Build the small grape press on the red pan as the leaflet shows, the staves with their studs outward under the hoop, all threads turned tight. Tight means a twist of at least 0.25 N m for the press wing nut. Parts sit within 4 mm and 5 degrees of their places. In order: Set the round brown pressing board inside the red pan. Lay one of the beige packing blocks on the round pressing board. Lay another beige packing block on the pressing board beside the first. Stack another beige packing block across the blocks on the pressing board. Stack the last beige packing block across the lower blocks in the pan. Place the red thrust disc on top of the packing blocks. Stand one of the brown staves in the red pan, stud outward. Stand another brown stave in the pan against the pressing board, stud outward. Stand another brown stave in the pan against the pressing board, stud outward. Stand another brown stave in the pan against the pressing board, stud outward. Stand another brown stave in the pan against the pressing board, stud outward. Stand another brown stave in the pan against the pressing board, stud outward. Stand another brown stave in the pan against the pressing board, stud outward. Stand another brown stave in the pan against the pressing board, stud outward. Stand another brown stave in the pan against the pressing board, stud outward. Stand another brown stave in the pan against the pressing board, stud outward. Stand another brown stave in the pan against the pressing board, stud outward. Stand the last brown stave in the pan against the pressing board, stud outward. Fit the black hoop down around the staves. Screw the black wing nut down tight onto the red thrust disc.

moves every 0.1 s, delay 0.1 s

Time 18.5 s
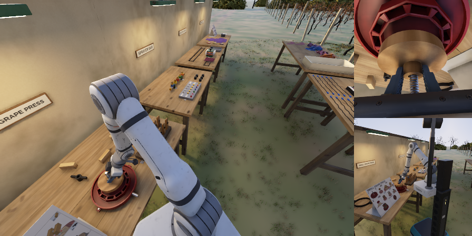C542 R406687328448583479538500408035e459547321

R501532500
R500519500
R500507500
R500502500
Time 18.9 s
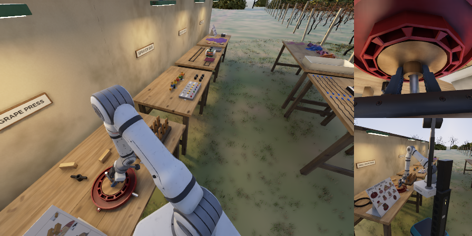C542 R406699327448583479538500408035e452558327

R501500500
hold
R500500500500500500511
hold
hold
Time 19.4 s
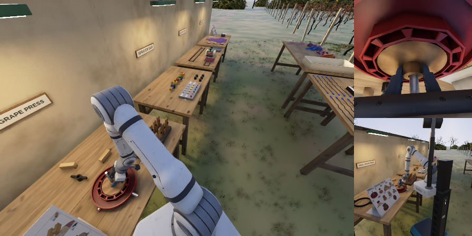C542 R406699328448582478538500408035e452559328

hold
hold
hold
R500492500
R500481500
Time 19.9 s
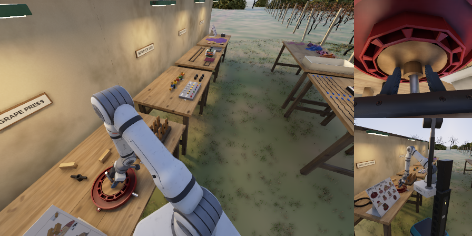C542 R406699328448583478538500408046e452559328

R501464499
R501451499500500500497
R500442500
R498442500
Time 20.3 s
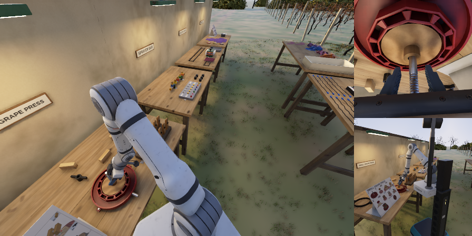C542 R406686328448582479538500408046e459548322

R491450503
R482462506500501499500
R466480512500503499500
R454496517500505499500
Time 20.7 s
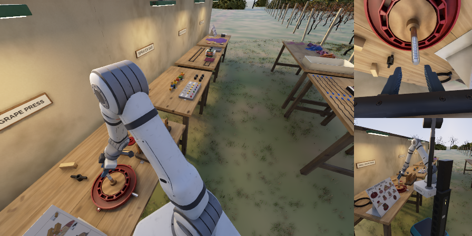C542 R403665329448583479538500407043e469536312

R447509520500505499500
R445514521501505499500
R444516521501506499500
R444517521500506499500
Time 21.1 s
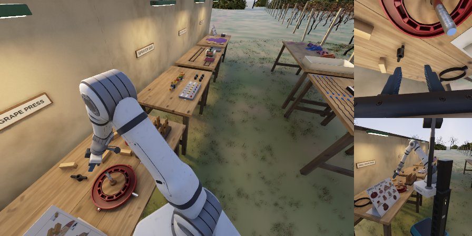C542 R382667336448584483532500405043e459543314

R444518521500506499500
R445517522500506499500
R444517521501506499500
R444517521501506499500
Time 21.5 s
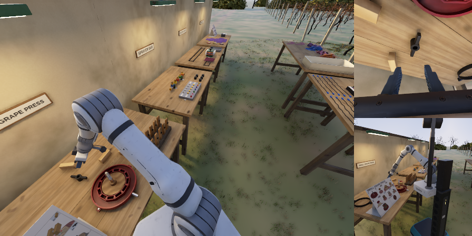C542 R360674345449585487524500403043e446558317

R444518521501506499500
R446518521500505499500
R454522518500504500500
R464527514500504500500
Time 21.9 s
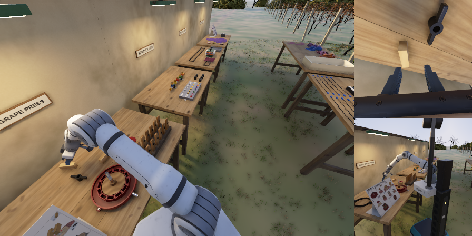C542 R337681354450586492517500401043e434579320

R479526508
R490522503
R498512501
R500505500
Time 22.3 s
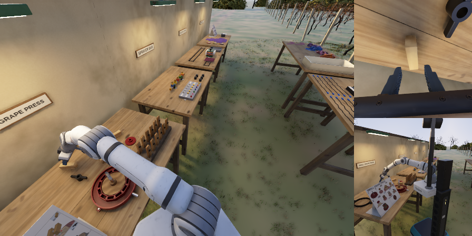C542 R327691358451587493513500401043e428597322

hold
hold
R500505500
R500512500
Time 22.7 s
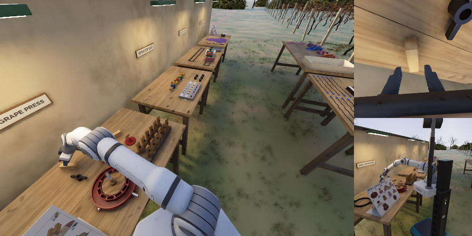C542 R326692358450586493513500401043e428598322

R500523500
R500530500
R500526500
R500517500
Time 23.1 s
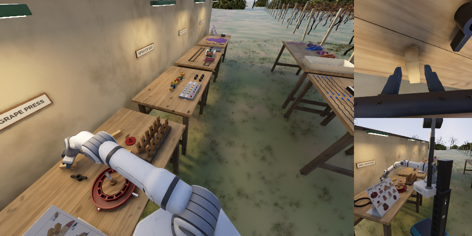C542 R327702358450587493513500401043e427604322

R500507500
hold
hold
R500500499500500500460
R500499499500500500460
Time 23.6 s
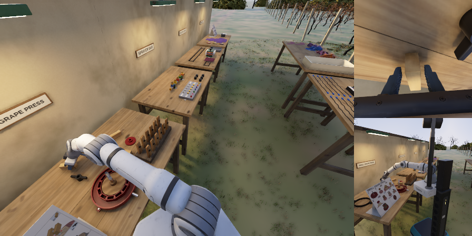C542 R326705358450586493513500401043e427608323

R500499500500500500460
R501499500500500500464
R501500500
hold
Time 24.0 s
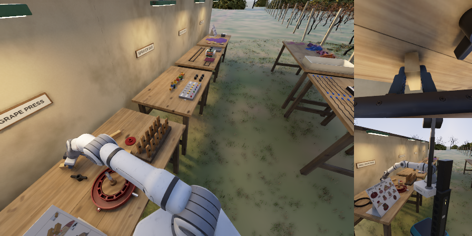C542 R326705358450586493513500401026e427608323

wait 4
R500492500
R502483499500499500500
R510472497500495500500
R522469493500491500500
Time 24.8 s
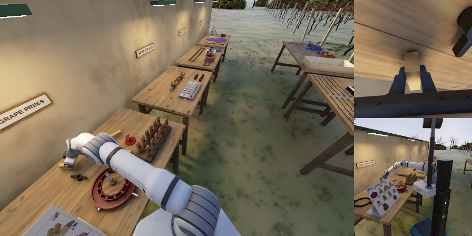C542 R327702357450587493514500401025e427605322

R537473489500485500500
R550481485500480500500
R557486483500477500500
R559487482500476499500
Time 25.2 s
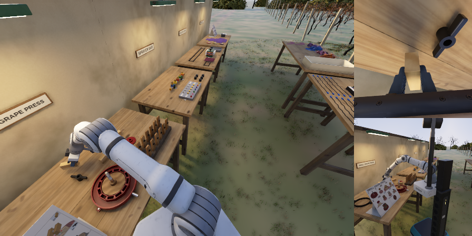C542 R340692353452586484532500405025e433586324

R559488482500476499500
R559488482500476499500
R560488483500476500500
R561488483500476500500
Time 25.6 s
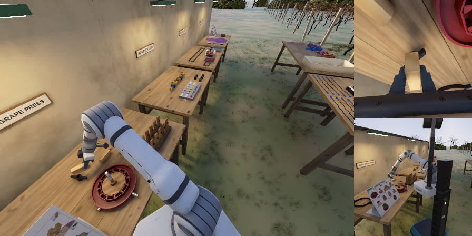C542 R364687346460587470561501421025e442570326

R561488483500476499500
R559489483500476499500
R552494485499478499500
R543501489499482499500
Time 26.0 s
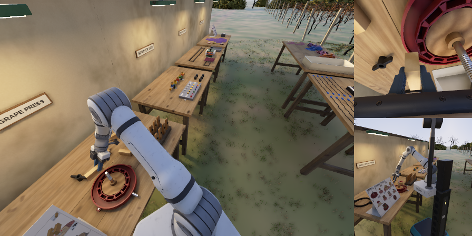C542 R388682339472587459584501445025e451558326

R528509493500488499500
R515514496500494499500
R506511498
R502505500
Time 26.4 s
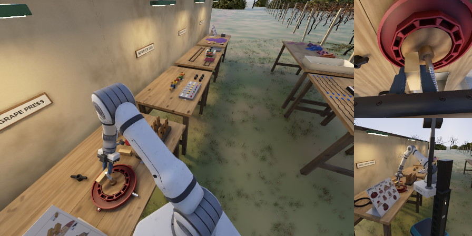C542 R401684336481587454592500462025e453557327

hold
hold
R500505501500499500500
R499510501
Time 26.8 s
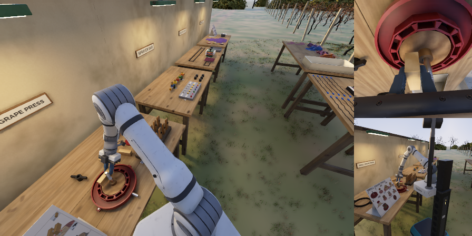C542 R402685336481587454592500462025e453558328

R499513500
R500514499
R501514500
R501514500
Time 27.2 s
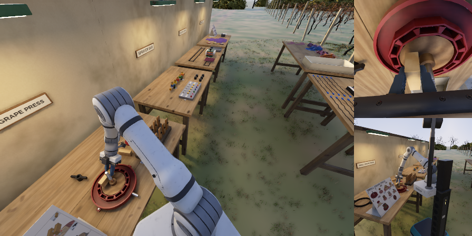C542 R402690336481587453593500463025e451561329

R500509500
hold
R500500500500500500500
hold
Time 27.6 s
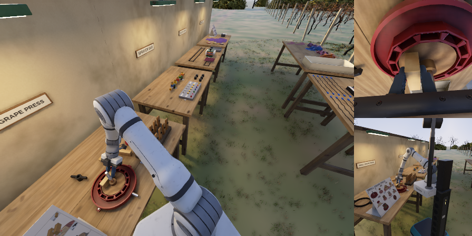C542 R402694336481586453593500463025e450564331

hold
R500500500500500500510
R500500500500500500508
hold
hold
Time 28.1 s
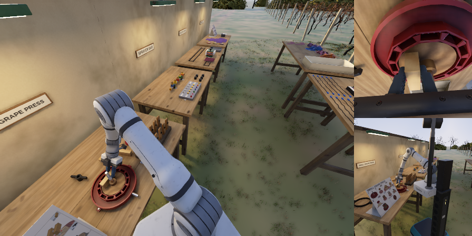C542 R402694336482586453593500463031e450564331

hold
hold
R500491500
R499481501
R497471506501500500500
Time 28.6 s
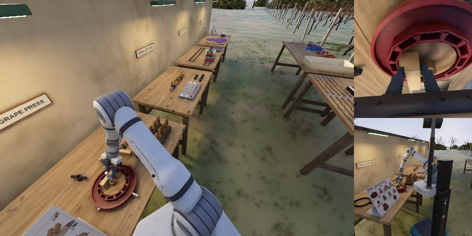C542 R402693336482586453593500463033e451563330

R493469513502499499511
R484479529505499498500
R476492542507499497500
R470501552508498497500
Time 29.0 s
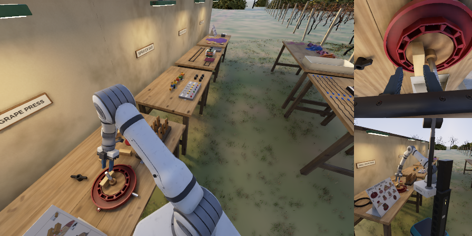C542 R398682342483588456593500464043e453559329

R468504556509498497500
R468505557510498497500
R469506555510498497500
R473511548508498498500
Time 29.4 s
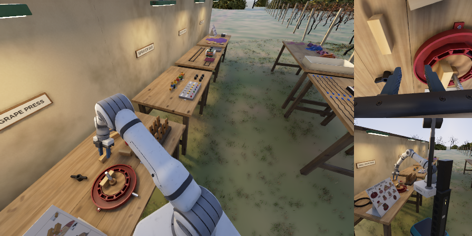C542 R386683364488594467594500466044e448571334

R478517538506499498500
R487521523504500499500
R493520511503500500500
R498513503
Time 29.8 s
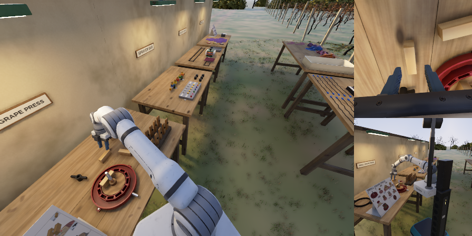C542 R377689380492596475595499468044e443590339

hold
hold
hold
R500505500
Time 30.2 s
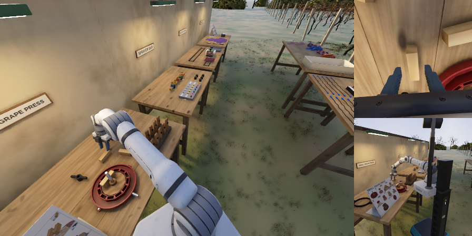C542 R376693381492597476595500468044e442592340

R500513500500499500500
R500523500
R499528500
R499524499
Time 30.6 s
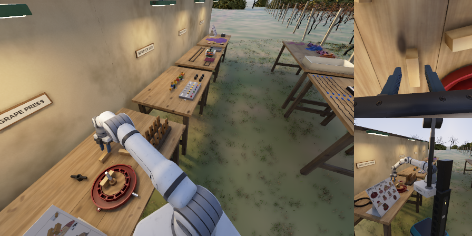C542 R376699381492597476595500469044e442596340

R500517499
R500507500
hold
R500500500
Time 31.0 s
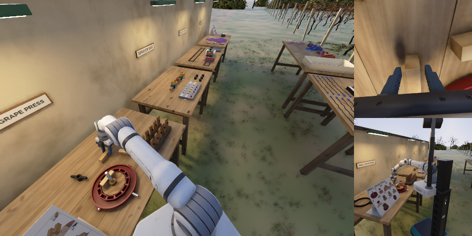C542 R376705381492597476595500469044e441602341

R501500500500500500460
R501500500500500500460
R500500500500500500460
R500500499500500500465
hold
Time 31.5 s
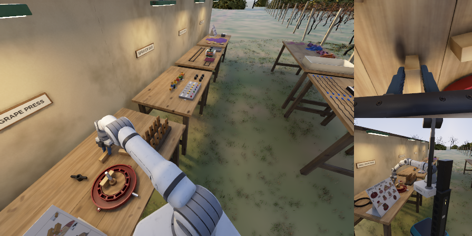C542 R376705381492597476595500469026e441602341

hold
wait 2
R500490500
R502479498
R508464490
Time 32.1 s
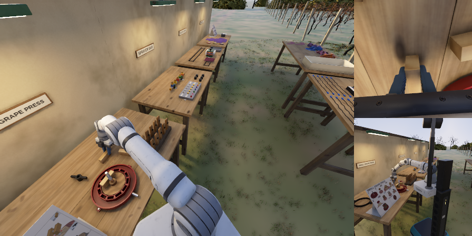C542 R376705381492597476595500469025e441601341

R516455480500501500500
R524451471
R529454464499501500500
R532456461499501499500
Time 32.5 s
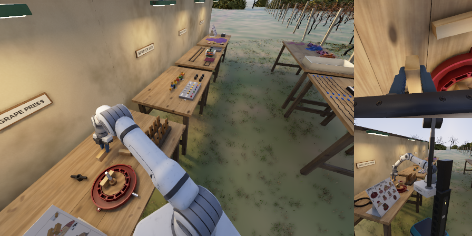C542 R382688374491597477595501468025e445579336

R533457460499502499500
R533457460
R533458460
R534462458499501499500
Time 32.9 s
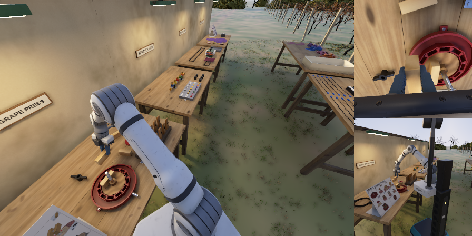C542 R395670358491597476594501466025e455554325

R536470455499502499500
R537485454
R536501456499501500500
R527521467499501499500
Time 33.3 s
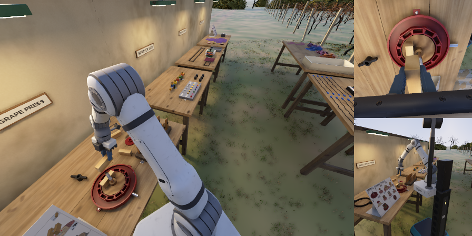C542 R409658340491597476593500464025e467537312

R516537480
R506551492
R501556498
R500546500
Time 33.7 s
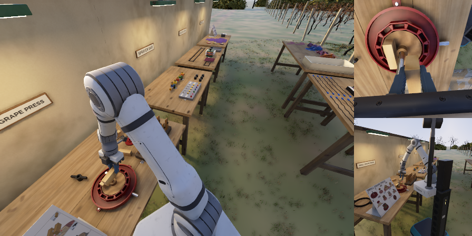C542 R417672330491597476593499463025e465538312

R500530500
R501514500
hold
hold
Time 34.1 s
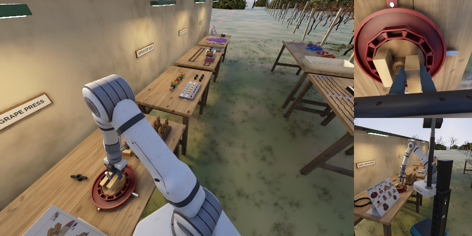C542 R417686330491597476593499463025e457547318

R500499500
R500500500
R500505500500501501500
R500510501
R500513501
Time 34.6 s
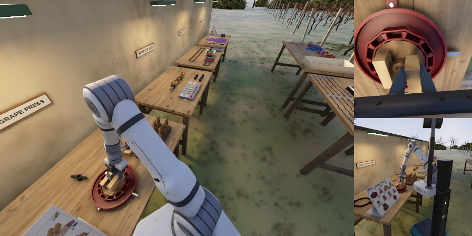C542 R417688330490597476593500463025e457547318

R500513501
R500513499
R500513500
R500508500
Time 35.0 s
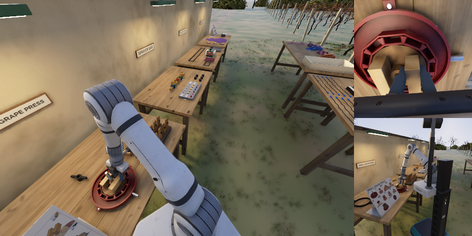C542 R417693330490597476593500462025e454551321

R500503500
hold
hold
R500500500500500500510
R500500500500500500508
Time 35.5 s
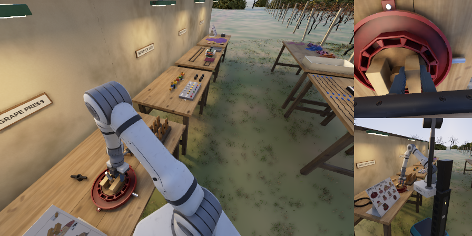C542 R417695330490597476593500462025e453552321

hold
hold
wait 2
R500491500
R500481501
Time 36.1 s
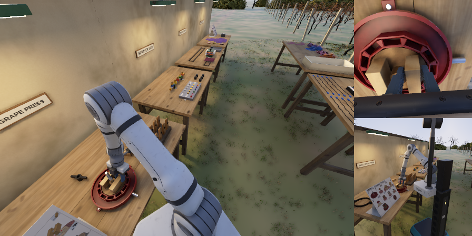C542 R417695330490597476593500462033e453553321

R499472507500499500500
R497471517500498500540
R494480534500496500540
R491492550500494500540
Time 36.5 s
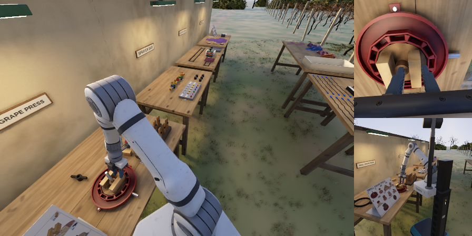C542 R417685334490597476593500463033e458547320

R489501560500492500540
R488503564500492500540
R488504564501492500540
R489505562501492500540
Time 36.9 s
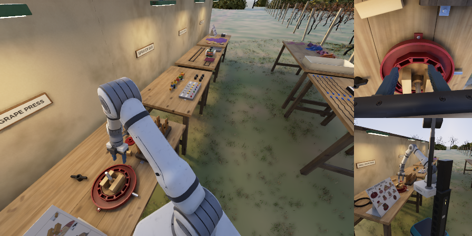C542 R412684356493596475596500473061e459554330

R490510554501493500536
R492516543500495500500
R495520527
R497520512501499501500
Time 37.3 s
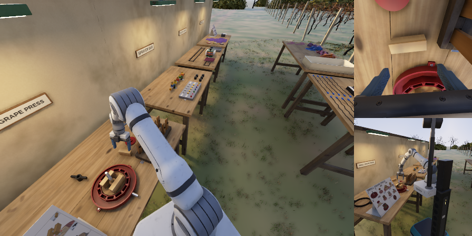C542 R408688379496597474598500483097e457569341

R499513503
hold
R500500500500500500500
hold
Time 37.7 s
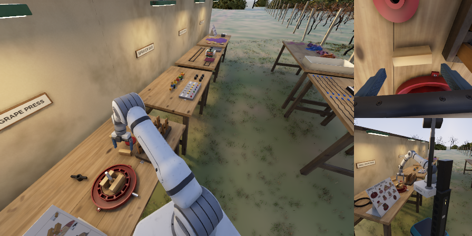C542 R408693382495597475599501483106e456574344

hold
R500505499
R500512500500499499500
R499523500
